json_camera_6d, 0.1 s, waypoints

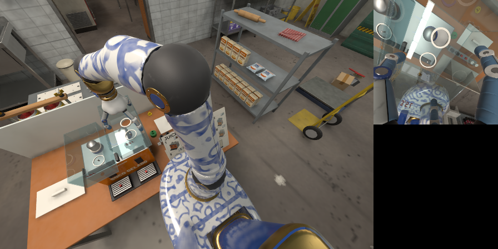R -266 -21 581, 1 54 84, 86 -43 26, 142, tips 0 -73 146, 80 40 142, -79 40 141. Base. Camera 878, 0 -55 -84
{"arm": {"position": [-0.266, -0.021, 0.581], "rotation": [-0.503, -0.726, 0.470, 0.865, -0.428, 0.264], "gripper": 0.142, "thumb": [0.000, -0.073, 0.146], "index": [0.080, 0.040, 0.142], "middle": [-0.079, 0.040, 0.141]}, "base": [0.000, 0.000, 0.000]}

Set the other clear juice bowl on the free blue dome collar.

{"arm": {"position": [-0.286, -0.005, 0.568], "rotation": [-0.502, -0.728, 0.468, 0.865, -0.421, 0.273], "gripper": 0.142, "thumb": [0.000, -0.100, 0.133], "index": [0.087, 0.059, 0.132], "middle": [-0.087, 0.059, 0.132]}, "base": [0.000, 0.000, 0.000]}
